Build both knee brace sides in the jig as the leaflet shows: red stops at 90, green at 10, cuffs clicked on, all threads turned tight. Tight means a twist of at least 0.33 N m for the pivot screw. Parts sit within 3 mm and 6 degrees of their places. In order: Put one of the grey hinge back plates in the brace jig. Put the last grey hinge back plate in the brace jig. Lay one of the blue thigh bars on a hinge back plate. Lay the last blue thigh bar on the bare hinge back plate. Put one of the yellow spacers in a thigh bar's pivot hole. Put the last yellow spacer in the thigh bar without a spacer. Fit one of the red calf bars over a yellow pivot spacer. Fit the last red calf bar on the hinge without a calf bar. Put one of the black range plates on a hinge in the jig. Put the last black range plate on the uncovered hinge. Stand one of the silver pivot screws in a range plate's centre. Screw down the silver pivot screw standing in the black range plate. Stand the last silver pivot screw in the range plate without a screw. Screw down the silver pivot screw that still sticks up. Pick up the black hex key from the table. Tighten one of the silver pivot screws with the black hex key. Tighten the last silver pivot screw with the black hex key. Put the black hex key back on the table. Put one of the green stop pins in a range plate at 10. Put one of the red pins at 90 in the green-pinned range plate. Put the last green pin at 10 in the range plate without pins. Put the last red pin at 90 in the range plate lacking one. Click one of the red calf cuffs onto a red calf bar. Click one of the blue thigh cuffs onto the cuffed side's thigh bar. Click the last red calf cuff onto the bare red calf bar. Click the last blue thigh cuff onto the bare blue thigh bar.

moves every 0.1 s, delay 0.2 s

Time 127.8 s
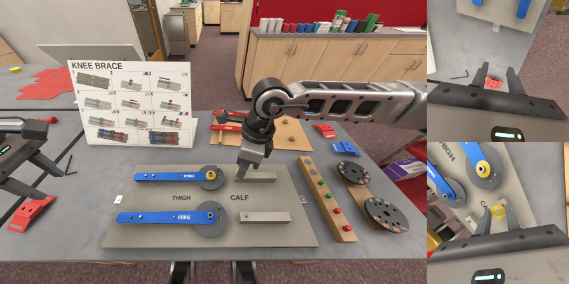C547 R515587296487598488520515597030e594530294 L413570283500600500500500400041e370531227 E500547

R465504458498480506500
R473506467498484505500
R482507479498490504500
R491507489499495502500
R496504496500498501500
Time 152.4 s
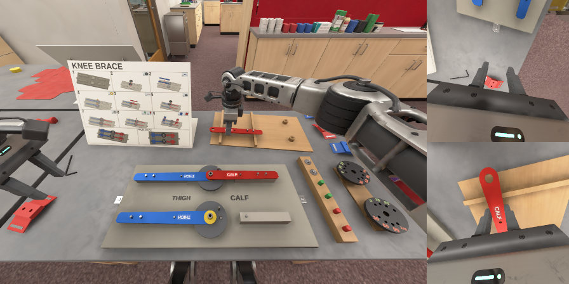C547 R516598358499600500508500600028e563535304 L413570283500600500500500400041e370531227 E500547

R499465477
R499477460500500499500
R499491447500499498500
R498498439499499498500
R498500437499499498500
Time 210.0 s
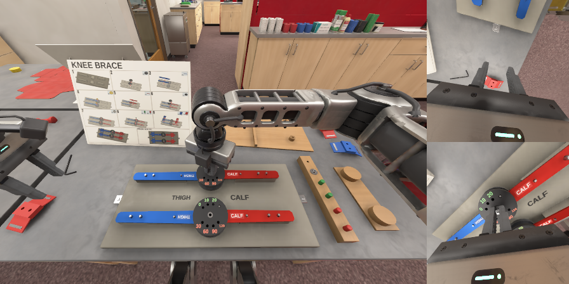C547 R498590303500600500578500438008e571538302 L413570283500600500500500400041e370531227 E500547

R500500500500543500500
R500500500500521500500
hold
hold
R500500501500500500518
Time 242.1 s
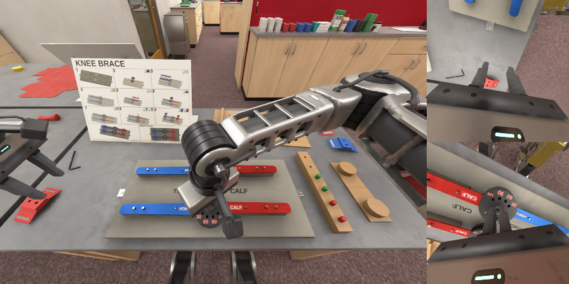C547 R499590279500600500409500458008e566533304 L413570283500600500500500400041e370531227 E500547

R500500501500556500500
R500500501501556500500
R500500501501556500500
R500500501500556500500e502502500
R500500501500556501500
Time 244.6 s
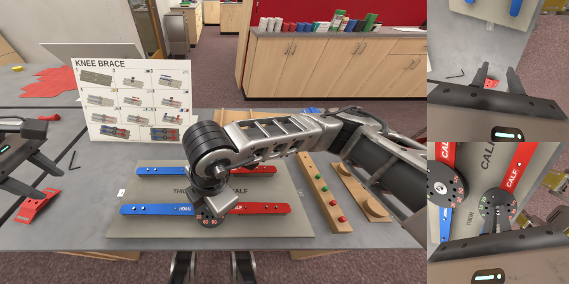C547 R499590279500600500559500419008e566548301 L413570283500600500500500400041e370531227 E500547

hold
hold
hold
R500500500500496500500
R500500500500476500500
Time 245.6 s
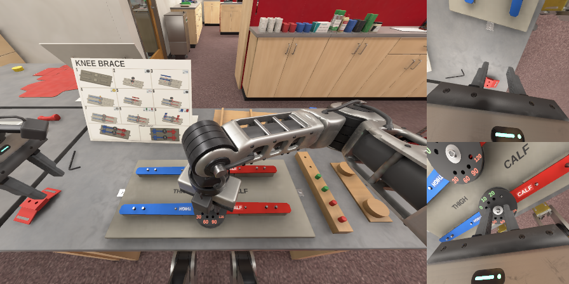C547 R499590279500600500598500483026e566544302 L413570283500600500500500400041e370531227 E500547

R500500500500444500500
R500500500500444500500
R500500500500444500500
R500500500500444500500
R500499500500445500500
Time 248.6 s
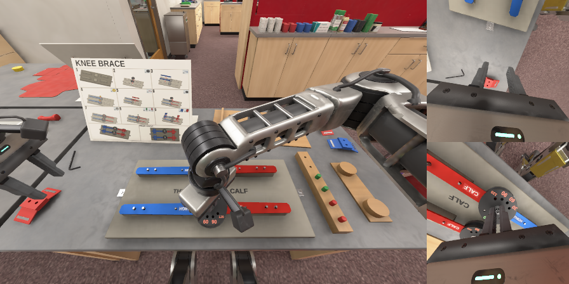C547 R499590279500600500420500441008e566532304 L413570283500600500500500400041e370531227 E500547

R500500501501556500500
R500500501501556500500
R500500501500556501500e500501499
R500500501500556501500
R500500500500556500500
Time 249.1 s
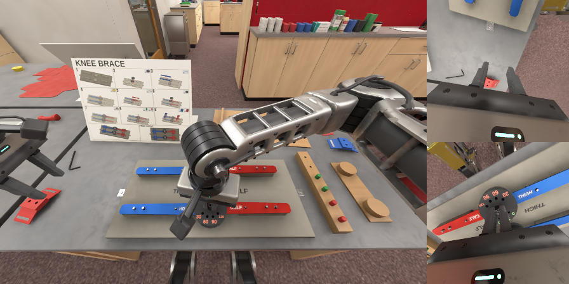C547 R498590279500600500409500540008e566534304 L413570283500600500500500400041e370531227 E500547

R500500500500556500500
R500500500500556500500
R500500500500556500500
R500500500500556500500
R500500500500556500500
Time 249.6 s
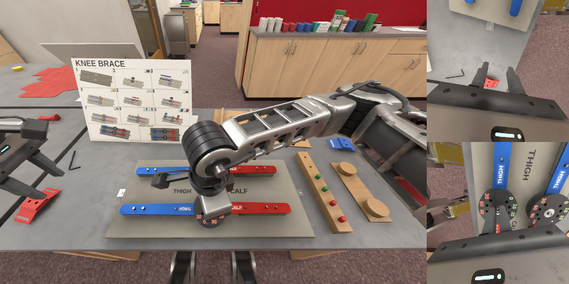C547 R498590279500600500490500599008e567537303 L413570283500600500500500400041e370531227 E500547

R500500500500556500500
R500500500500556500500
R500500500500556500500
R500500500500556500500
R500500500500556500500
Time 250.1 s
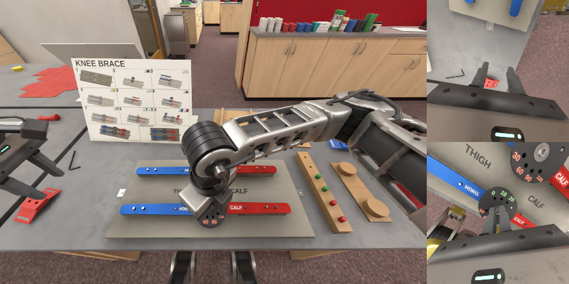C547 R499590279500600500582500558008e567541303 L413570283500600500500500400041e370531227 E500547

R500500500500556500500
R500500500500556500500
R500500500500556500500
R500500501500556500500
R500500501500552500500
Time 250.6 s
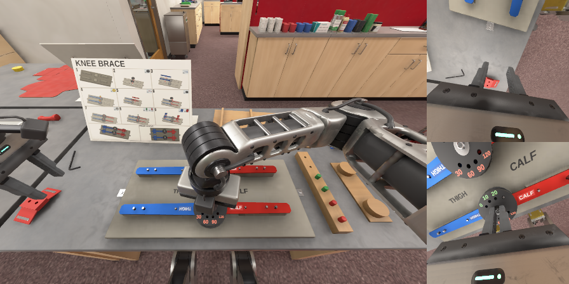C547 R499590279500600500591500458008e566545302 L413570283500600500500500400041e370531227 E500547

R500500500500533500500
hold
hold
hold
R500500500500500500518
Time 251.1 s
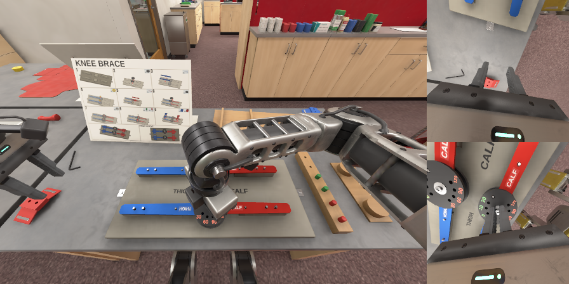C547 R499590279500600500559500419008e566548301 L413570283500600500500500400041e370531227 E500547

hold
hold
hold
R500500500500487500500
R500500500500465500500
R500500500500450500500
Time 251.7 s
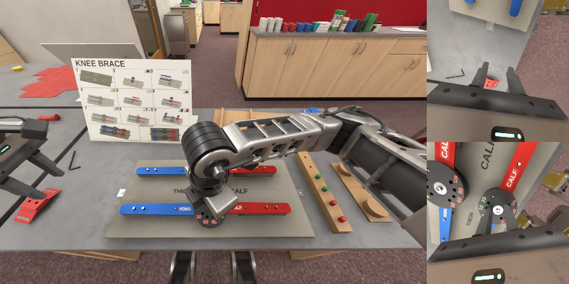C547 R498590279500600500561500421026e566547301 L413570283500600500500500400041e370531227 E500547

R500500500500445500500
R500500500500444500500
R500500500500444500500
R500500500500444500500
R500500500500444500500
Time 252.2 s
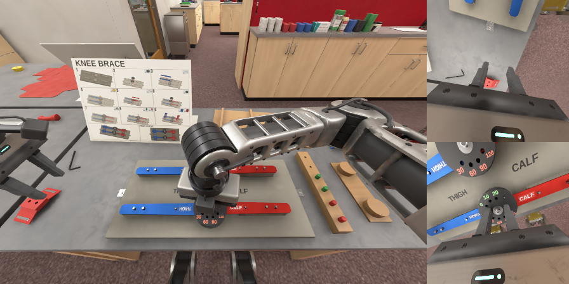C547 R498590279500600500600500503026e566543302 L413570283500600500500500400041e370531227 E500547

R500500500500444500500
R501500500500444500500
R500499500500444500500
R500500500500444500500
R500500500500444500500
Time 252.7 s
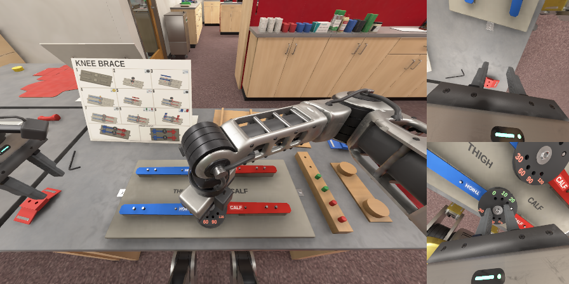C547 R499590279500600500546500589026e567539303 L413570283500600500500500400041e370531227 E500547

R500500500500444500500
R500500500500444500500
R500500500500444500500
R500500500500444500500
R500500500500444500500
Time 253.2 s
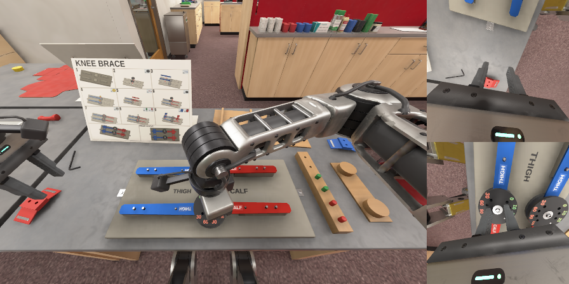C547 R499590279500600500446500584026e567536303 L413570283500600500500500400041e370531227 E500547

R500500500500444500500
R500500500500444500500
R500500500500444500500
R500500500500444500500
R500500500500444500500
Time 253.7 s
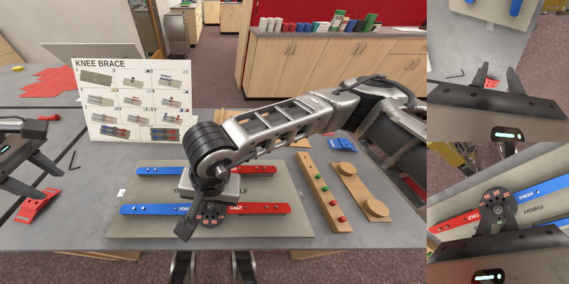C547 R499590279499600500400499494026e567533304 L413570283500600500500500400041e370531227 E500547

R500500500501445500500
R500500500501445500500
R500500500500444499500
R500500500500456499474
R500500500500479500500
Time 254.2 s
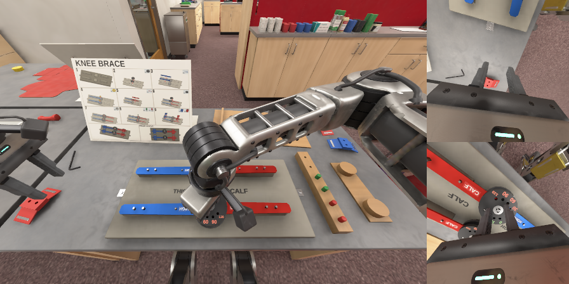C547 R499591279499600500455500411026e566531304 L413570283500600500500500400041e370531227 E500547

hold
hold
R500500501500513500500
R500500501500535500500
R500500501500550500500
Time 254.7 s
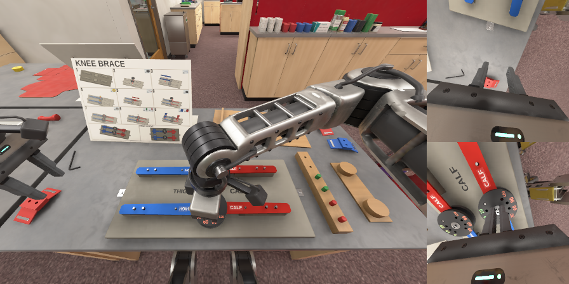C547 R499590279500600500481500402009e566530304 L413570283500600500500500400041e370531227 E500547

R500500501500555500500
R500500501500556500500
R500500501500556500500
R500500501500556500500
R500500501500556500500
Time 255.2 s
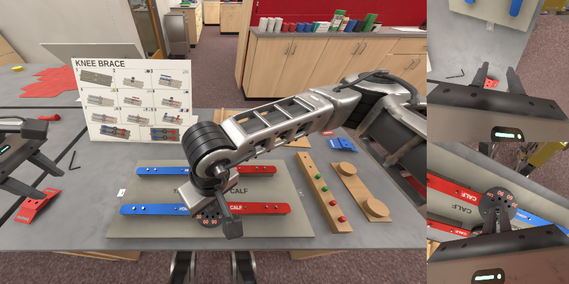C547 R499590279500600500409500458009e566533304 L413570283500600500500500400041e370531227 E500547

R500500500500556500500
R500500500501556500500e500502500
R500500500501556500500
R500500500500556501500
R500500500500556501500
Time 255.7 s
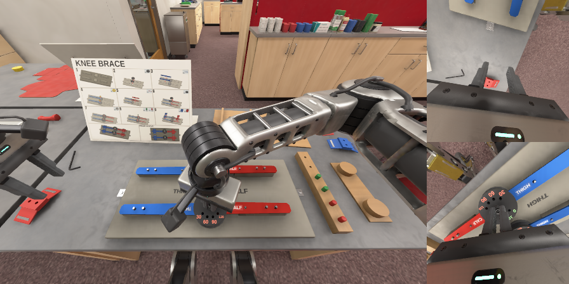C547 R499591279500600500419500558008e566535304 L413570283500600500500500400041e370531227 E500547

R500500501500556500500
R500500501500556500500
R500500500500556500500
R500500500500556500500
R500500501500556500500
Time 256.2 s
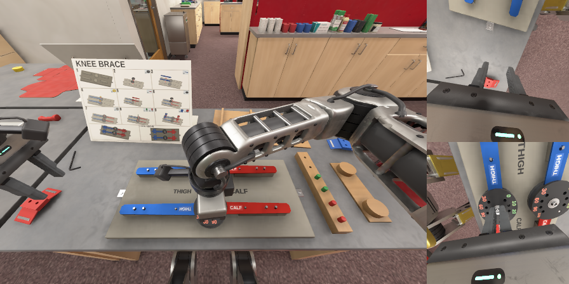C547 R499591279500600500511500599008e567539303 L413570283500600500500500400041e370531227 E500547

R500500501500556500500e501502500
R500500501500556500500
R500500501500556500500
R500500501500556500500
R500500500500556500500
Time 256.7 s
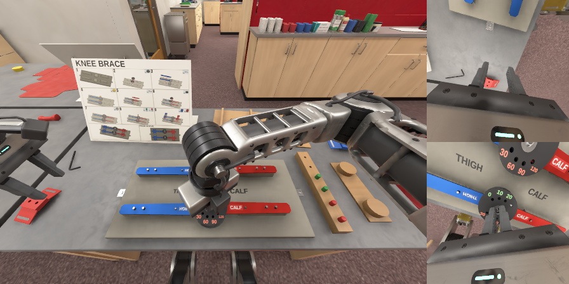C547 R499591279500600500592500540008e567542303 L413570283500600500500500400041e370531227 E500547

R500500500501556500500
R500500500500556500500
R500500501500556500500
R500500501500544500500
R500500500500521500500
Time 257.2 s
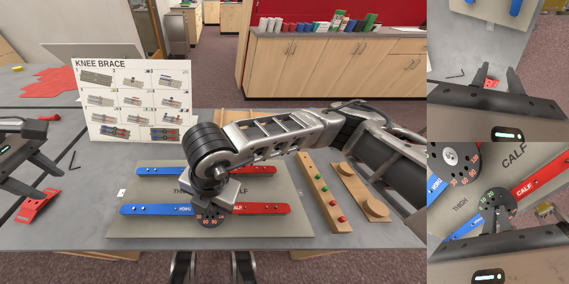C547 R498591279500600500580500440008e566546302 L413570283500600500500500400041e370531227 E500547

hold
hold
R500500500500500500517
hold
hold
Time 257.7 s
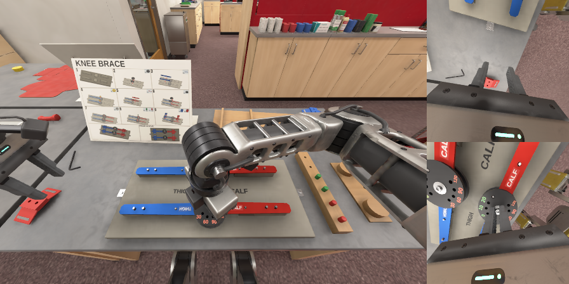C547 R498591279500600500559500420008e566547301 L413570283500600500500500400041e370531227 E500547

hold
R500500500500496500500
R500500500500477500500
R500500500500456500500
R500500500500446500500
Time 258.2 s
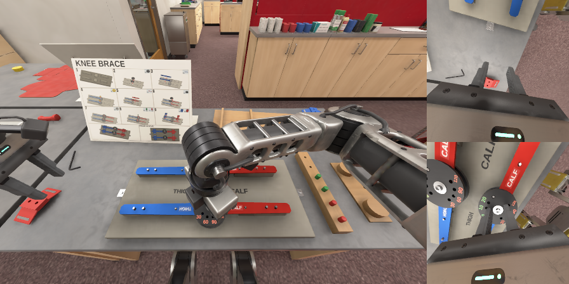C547 R498591279500600500565500424025e566547301 L413570283500600500500500400041e370531227 E500547

R501500500500444500500
R500500500500444500500
R500500500500444500500
R500500500500444500500
R500500500500444500500
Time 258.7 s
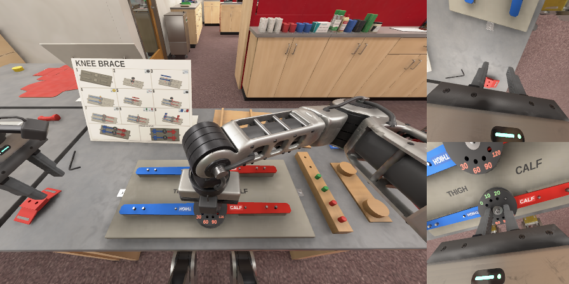C547 R499591279500600500599500514025e566542302 L413570283500600500500500400041e370531227 E500547

R500500500500444500500
R500500500500444500500
R500500500500445500500
R500500500500445500500
R500500500500444500500
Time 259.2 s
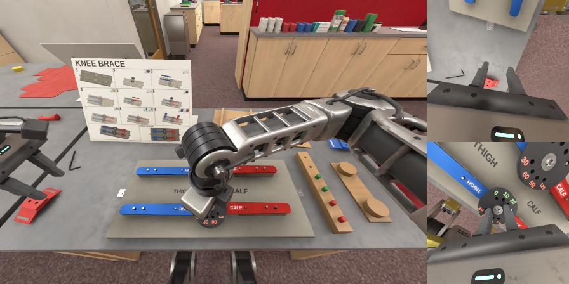C547 R499591279500600500537500593025e566538303 L413570283500600500500500400041e370531227 E500547

R500500500500444500500
R500500500500444500500
R500500500500444500500
R500500500500444500500
R500500500500444500500
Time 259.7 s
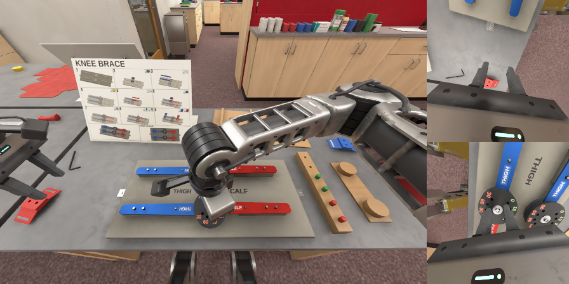C547 R499591279500600500437500578025e566535304 L413570283500600500500500400041e370531227 E500547

R500500500500444500500
R500500500500444500500
R500500500500444500500
R500500500500444500500
R500500500500444500500
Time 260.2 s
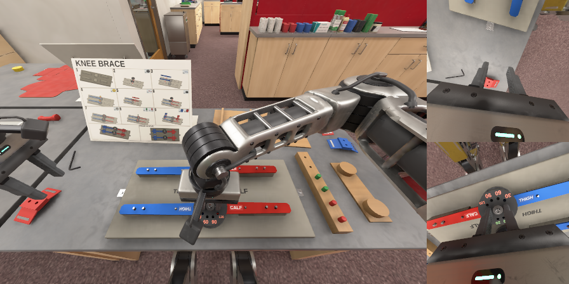C547 R499591279500600500401500484025e567532304 L413570283500600500500500400041e370531227 E500547

R500499500500445500500
R500499500500445500500
R500500500501448500474
R500501501501467500500
R500500500500488499500
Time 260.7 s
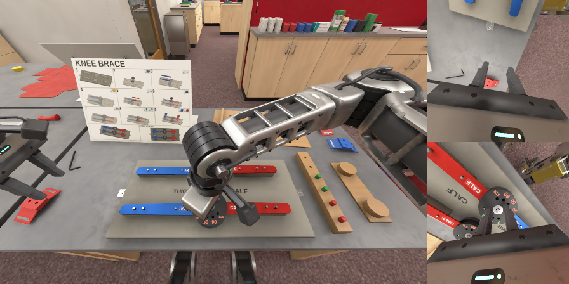C547 R499591279499600500464500407025e567530304 L413570283500600500500500400041e370531227 E500547

hold
R500500501500504500500
R500500501500524500500
R500500501500545500500
R500500501500554500500
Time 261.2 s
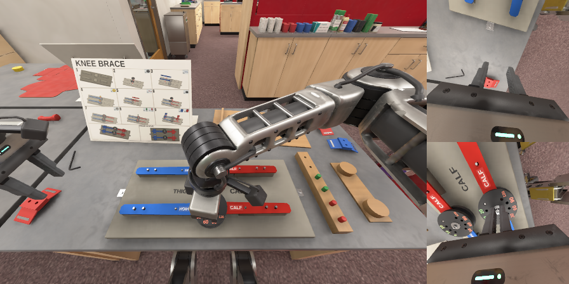C547 R499591279500600500477500403009e566530304 L413570283500600500500500400041e370531227 E500547

R500500501500556500500
R500501500500556500500
R500501500500556500500
R500500501500556500500
R500500501500556500500
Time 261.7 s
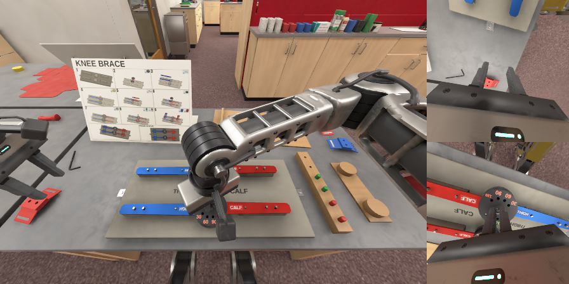C547 R498591279500600500405500469009e566533304 L413570283500600500500500400041e370531227 E500547

R500500500501556500500
R500500500501556500500
R500500500500556501500
R500500500500556501500
R500500500500556500500
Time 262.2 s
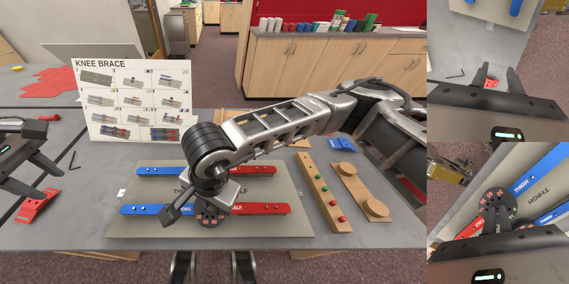C547 R499591279500600500426500567008e567536303 L413570283500600500500500400041e370531227 E500547

R500500500500556500500e500502500
R500500500500556500500
R500500501500556500500
R500500501500556500500
R500501501500556500500
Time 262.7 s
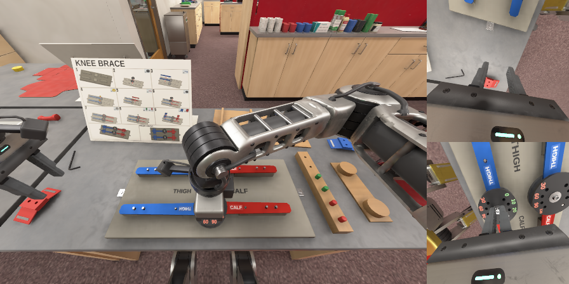C547 R499590279500600500522500598008e567538303 L413570283500600500500500400041e370531227 E500547

R500501501500556500500
R500501501500556500500
R500501501500556500500
R500501501500556500500
R500501501500556500500
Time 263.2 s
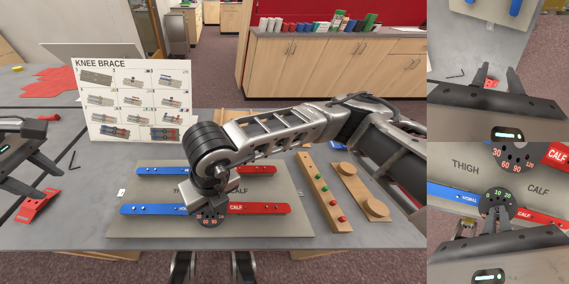C547 R499591279500600500596500530008e567542302 L413570283500600500500500400041e370531227 E500547

R500501501500556500500
R500501501500556500500
R500501501500552500500
R500501501500533500500
hold
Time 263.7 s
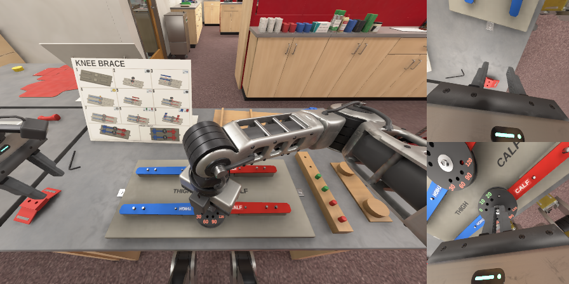C547 R498591279499600500573500432008e567547301 L413570283500600500500500400041e370531227 E500547

hold
hold
R500501501501500500517
hold
hold
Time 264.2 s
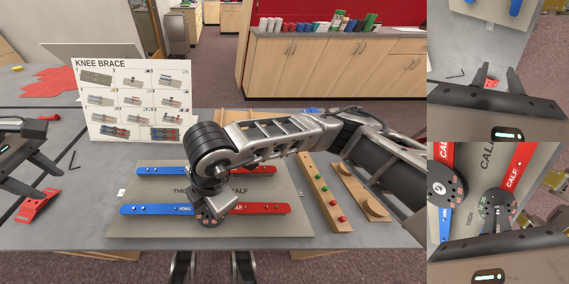C547 R498591279499600500559500419009e567548301 L413570283500600500500500400041e370531227 E500547

hold
R500500499500487499500
R500500499500465499500
R500499500500449500500
R500499501500444500500
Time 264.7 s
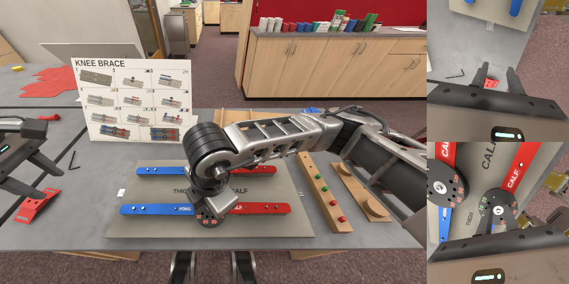C547 R498591279500600500570500429025e566546302 L413570283500600500500500400041e370531227 E500547

R501500500500444500500
R500500500500444500500
R500500500500444500500
R500500500500444500500
R500500500500445500500
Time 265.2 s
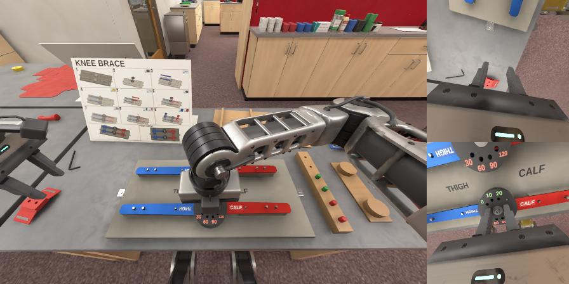C547 R499591279500600500597500524025e567542303 L413570283500600500500500400041e370531227 E500547

R500500500500445500500
R500500500500444500500
R500500500500444500500
R500500500500444500500
R500500500500444500500
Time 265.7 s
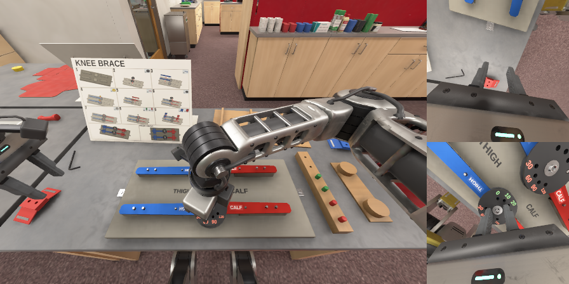C547 R499591279500600500527500596025e567538303 L413570283500600500500500400041e370531227 E500547

R500500500500444500500
R500500500500444500500
R500500500500444500500
R500500500500444500500
R500500500500444500500
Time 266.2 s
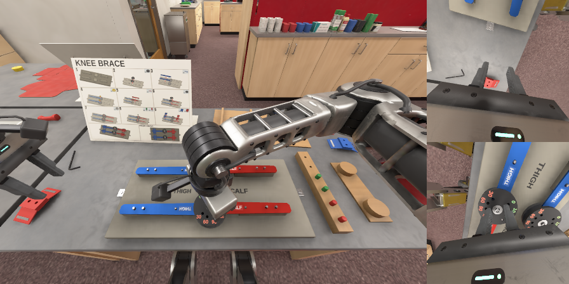C547 R499591279500600500430500571025e567535303 L413570283500600500500500400041e370531227 E500547

R500500500500444500500
R500500500500444500500
R500500500500444500500
R500500500500444500500
R500500500500445500500
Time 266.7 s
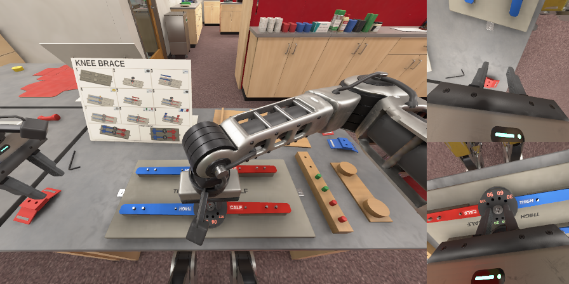C547 R499591279500600500403500474025e567532304 L413570283500600500500500400041e370531227 E500547

R500500500500445500500
R500500500501444500500
R500500500501456500474
R500500500500479500500
hold
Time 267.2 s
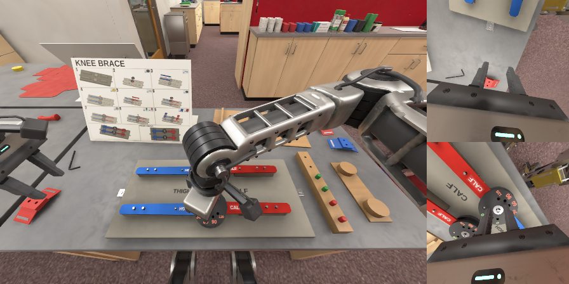C547 R499591279499600500473500404025e566530304 L413570283500600500500500400041e370531227 E500547

hold
R500500500500513500500e499497500
R500500500500535500500
R500500500500550500500
R500500501500555500500
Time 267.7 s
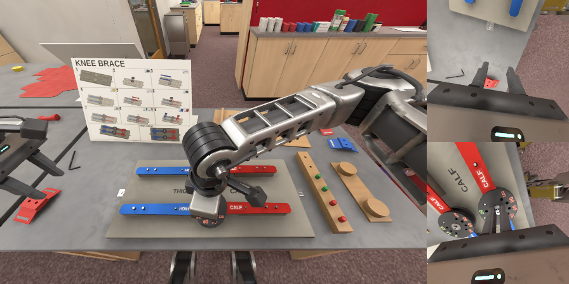C547 R499591279500600500468500405009e566530304 L413570283500600500500500400041e370531227 E500547

R500500501499556500500
R500500501500556500500
R500500500500556500500
R500500500500556501500
R500500500500556501500
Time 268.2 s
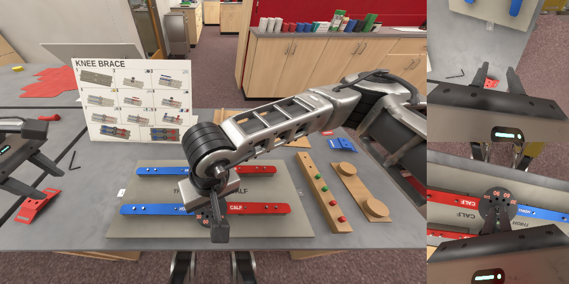C547 R499591279500600500402500479009e566533304 L413570283500600500500500400041e370531227 E500547

R500500500500556500500
R500500500500556500500
R500500500500556500500
R500500501500556500500
R500500501500556500500
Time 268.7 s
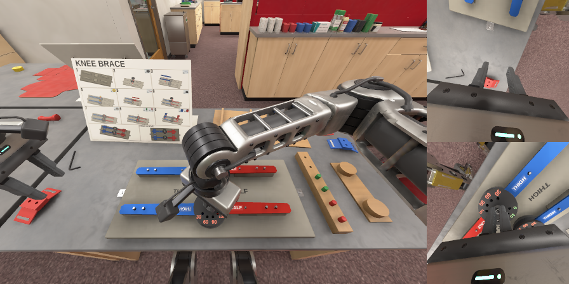C547 R499591279500600500433500575009e567536303 L413570283500600500500500400041e370531227 E500547

R500500500500556500500
R500500500500556500500
R500500500500556500500
R500500501500556500500
R500500501500556500500
